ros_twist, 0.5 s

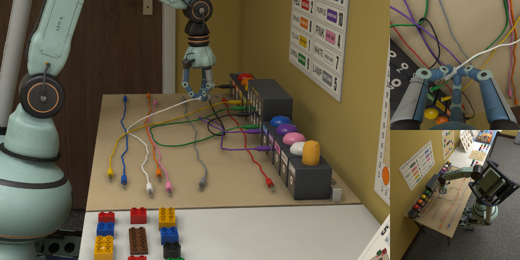R 429 -65 832, 6 -1 -100, -20 98 -3, 7, tips 0 -13 146, 7 9 144, -5 8 142. Base. Camera -372 -1710 1292, 41 86 -29, 90 -43 1

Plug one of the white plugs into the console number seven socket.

twist: {linear: {x: 0.085, y: -0.123, z: -0.068}, angular: {x: 0.03, y: -0.02, z: -0.52}}
gripper: {position: 0.026}
thumb: {thumb_x: 0.000, thumb_y: 0.000, thumb_z: 0.000}
index: {index_x: 0.000, index_y: 0.000, index_z: 0.000}
middle: {middle_x: 0.000, middle_y: 0.000, middle_z: 0.000}
cmd_vel: {linear: {x: 0.000, y: 0.000}, angular: {z: 0.000}}
